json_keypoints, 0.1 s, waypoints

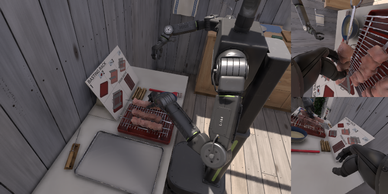R 473 -302 162, -5 26 -96, 62 77 17, 24, tips 13 21 105, 20 58 105, 5 58 106, -8 34 55, -18 33 50. L 399 142 136, 67 1 -74, -1 100 0, 29, tips 13 -20 104, 21 -61 105, 6 -61 105, -8 -35 47, -18 -35 42. Base. Camera 207 840 858, 21 -70 -68, -95 -30 1
{"right": {"points": [479.4, -332.8, 277.3, 459.3, -318.6, 157.8, 486.4, -284.7, 165.3], "thumb": [13.0, 21.1, 104.7], "index": [19.8, 57.6, 105.0], "middle": [5.2, 58.1, 105.6], "ring": [-8.4, 33.6, 55.2], "little": [-17.6, 33.2, 50.0]}, "left": {"points": [318.9, 141.7, 225.5, 399.0, 166.8, 136.3, 399.3, 118.2, 136.2], "thumb": [12.9, -19.6, 104.3], "index": [20.7, -60.8, 105.2], "middle": [5.5, -61.0, 105.1], "ring": [-8.1, -35.4, 46.7], "little": [-18.5, -34.8, 42.4]}, "base": [0.0, 0.0, 0.000]}

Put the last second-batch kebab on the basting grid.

{"right": {"points": [479.2, -332.6, 277.4, 458.9, -319.0, 157.8, 486.7, -284.2, 165.5], "thumb": [12.9, 21.4, 104.7], "index": [18.9, 58.4, 105.7], "middle": [5.3, 58.0, 105.7], "ring": [-8.3, 33.9, 55.6], "little": [-18.3, 33.3, 49.3]}, "left": {"points": [316.2, 116.9, 220.0, 396.5, 134.5, 130.9, 396.7, 100.0, 130.9], "thumb": [14.9, -40.2, 98.0], "index": [19.1, -49.1, 102.5], "middle": [5.0, -50.6, 101.8], "ring": [-8.2, -35.5, 46.5], "little": [-18.3, -34.8, 42.3]}, "base": [-0.4, 0.2, 0.000]}
